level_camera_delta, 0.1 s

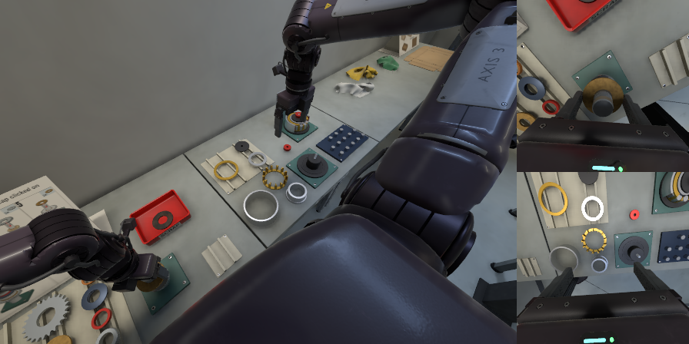R 108 392 500, 0 100 0, 75 0 66, 110. L -293 572 91, 0 100 0, 100 0 7, 73. Base. Camera 674, 0 79 61, 100 0 0

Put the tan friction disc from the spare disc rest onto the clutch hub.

R500500500500500500500 L499528500501500500490 B500500500
